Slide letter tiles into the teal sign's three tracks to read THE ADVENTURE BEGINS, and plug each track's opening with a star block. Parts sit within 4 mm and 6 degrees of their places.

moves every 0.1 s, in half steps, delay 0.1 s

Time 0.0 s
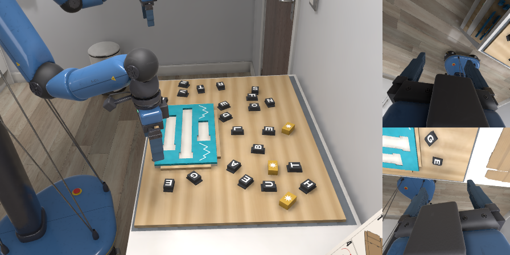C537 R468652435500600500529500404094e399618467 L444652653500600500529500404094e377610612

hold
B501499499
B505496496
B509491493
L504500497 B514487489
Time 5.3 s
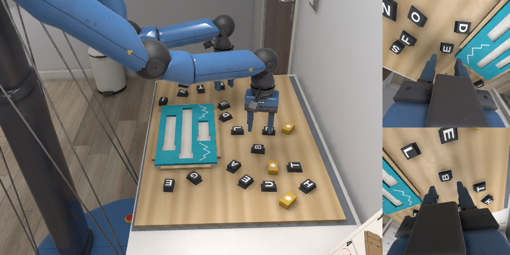C537 R544678481500600500597500477049e471600455 L520677547500600500411500455045e440621543

R500500500 L500502500
R500510500e502508501 L500510500e500510500
R500526500e502526501 L500526500e500526500
R500540500e502538501 L500540500e500538500
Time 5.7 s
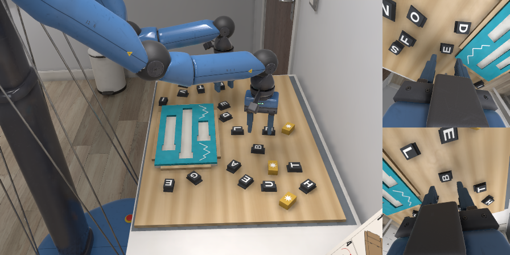C537 R544680481500600500597500477049e470601455 L520679547500600500411500455045e440621543

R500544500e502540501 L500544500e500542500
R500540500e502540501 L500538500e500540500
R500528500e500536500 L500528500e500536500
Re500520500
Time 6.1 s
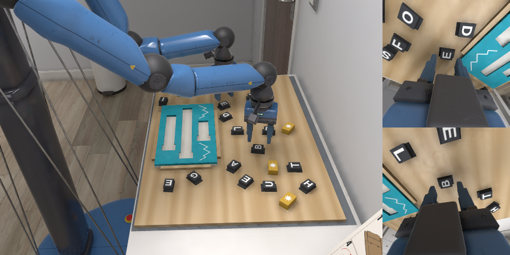C537 R544689481500600500597500477049e471609455 L520688547500600500411500455045e440630543

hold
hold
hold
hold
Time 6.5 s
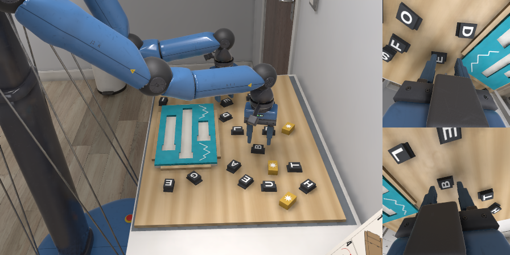C537 R544689481500600500597500477049e471612455 L520689547500600500411500455045e440632543

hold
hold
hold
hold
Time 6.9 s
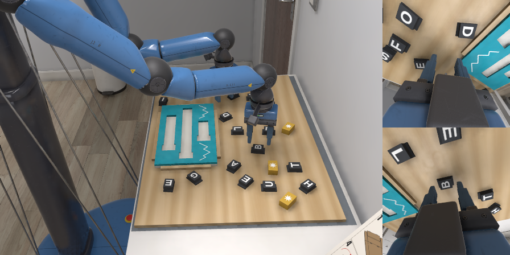C537 R544689481500600500597500477049e471612455 L520689547500600500411500455045e440632543

hold
R496510498500496500500 L507502516500496500500
R496522498500492500500 L519504536500492500500
R496530498 L539506565500488500500
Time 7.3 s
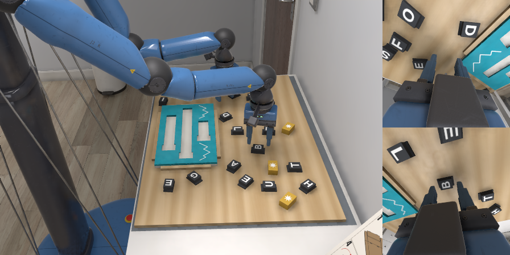C537 R543691481500600500598500479049e471612455 L522689549500600500412500453045e441632543

R500528500500498500500 L552506584500484500500
R502518501 L543506572500486500500
R502508501500500500476 L527504547500492500500
L511508522500496500500
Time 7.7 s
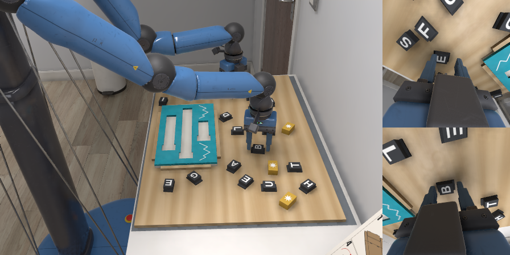C537 R544696481500600500598500481049e473610456 L531691564500600500417499445045e451627549

L502512505
L499520497
L501522498
L500516500
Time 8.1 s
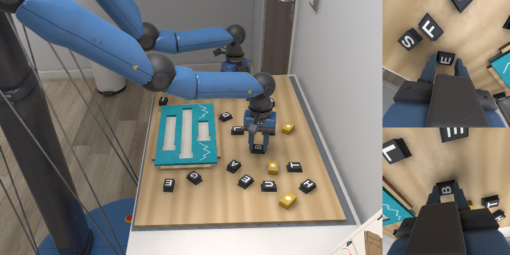C537 R543696481500600500598500481033e473609456 L531695565499600500417499444045e454626550

R500500500500500500491 L500508500500500500481
R500498500
R500494500 L500500500
R498482499
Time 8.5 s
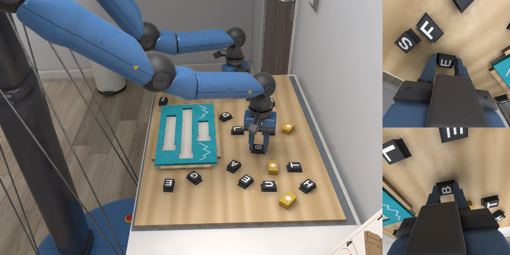C537 R544696481500600500598500481033e473610456 L532696566499600500417499444045e454626550

R496472500500502500500
R487464502500514500500
R473460503498532499500
R446468502496562498500 L498496499
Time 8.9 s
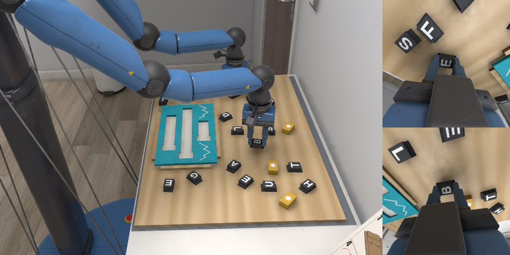C537 R542690481501600500596499473033e469613455 L532696566499600500417499444033e454626550

R423478503496588498500 L498494499501500498491
R411488504497602496500 L498484499
R410496505498604495500 L496472498500500500500
R412500506498604495500 L492464489499502502500
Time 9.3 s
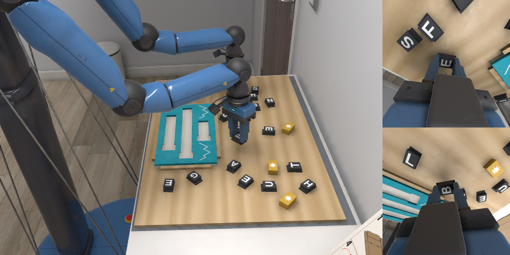C537 R525685482503600497560496420033e453625452 L531694565500600500417500444033e453626550

R413502505498604495500 L485462473497506501500
R413502505499602493500 L473468449498512499500
R412500506501602494500 L460478428498518499500
R413498505502602492500 L454488418498520499500
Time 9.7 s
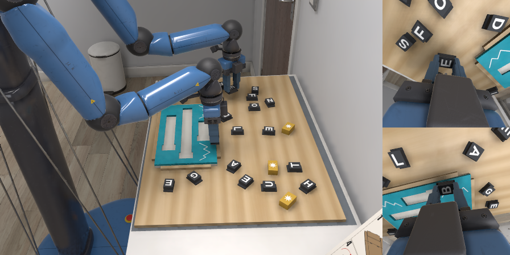C537 R506685483505600494486494401033e436632448 L527687557501600499414500449033e449629548

R413500505501602489500 L454494418496520498500
R412500506501602489500 L454498418496520498500
R415500506501602489500 L454500418496520498500
R417506505503600490500 L457494421496520498500
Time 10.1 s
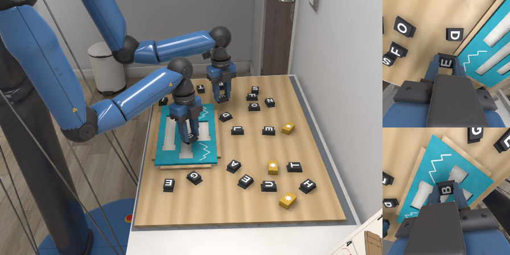C537 R487685484507599490421500439033e422636442 L517685539502600497407501463033e437633542

R422512505504594489500 L459488425498518499500
R441516504503570490500 L469488444498514499500
R465516501501542494500 L482492467497508501500
R486510501501520498500 L493498484497504501500
